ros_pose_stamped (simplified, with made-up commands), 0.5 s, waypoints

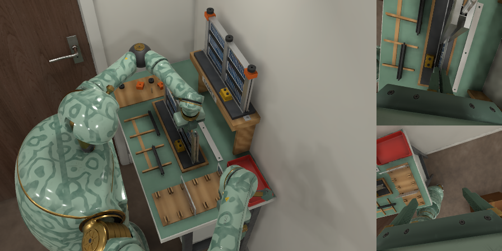R 438 -257 267, 1 0 -100, 0 -100 0, 110. L 458 196 123, 0 19 -98, 100 5 0, 4. Base. Camera 176 -625 1259, 20 58 -79, 95 -32 1
right_pose: {position: {x: 0.4382, y: -0.2572, z: 0.2674}, orientation: {x: -1.000, y: 0.000, z: -0.004, w: 0.001}}
right_gripper: {position: 0.1100}
left_pose: {position: {x: 0.4577, y: 0.1960, z: 0.1233}, orientation: {x: -0.688, y: -0.720, z: -0.067, w: 0.067}}
left_gripper: {position: 0.0041}
base: {forward: 0.0000, left: 0.0000, turn_left: 0.000}

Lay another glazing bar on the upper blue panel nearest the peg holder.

right_pose: {position: {x: 0.4382, y: -0.2573, z: 0.2674}, orientation: {x: -1.000, y: 0.000, z: -0.004, w: 0.001}}
left_pose: {position: {x: 0.4571, y: 0.1959, z: 0.1381}, orientation: {x: -0.688, y: -0.720, z: -0.067, w: 0.067}}
left_gripper: {position: 0.0235}
base: {forward: -0.0001, left: 0.0000, turn_left: 0.000}
